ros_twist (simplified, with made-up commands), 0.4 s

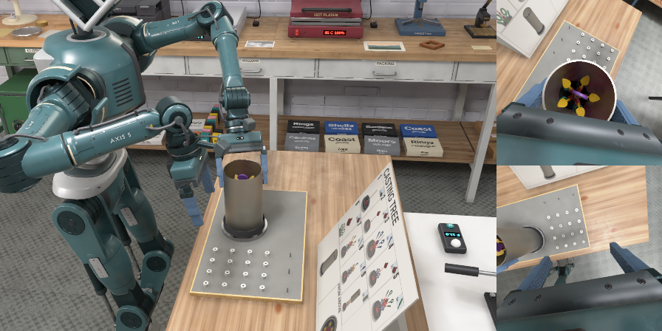R 411 -401 244, 21 -1 -98, 0 -100 1, 110. L 464 -190 166, 14 -54 -83, -96 -26 1, 99. Base. Camera 631 -1253 866, -12 85 -52, 99 13 -2

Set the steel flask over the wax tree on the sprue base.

right_twist: {linear: {x: 0.000, y: 0.000, z: 0.000}, angular: {x: 0.00, y: 0.00, z: 0.00}}
right_gripper: {position: 0.110}
left_twist: {linear: {x: 0.000, y: -0.002, z: -0.002}, angular: {x: 0.00, y: -0.01, z: 0.00}}
left_gripper: {position: 0.110}
cmd_vel: {linear: {x: 0.000, y: 0.000}, angular: {z: 0.000}}
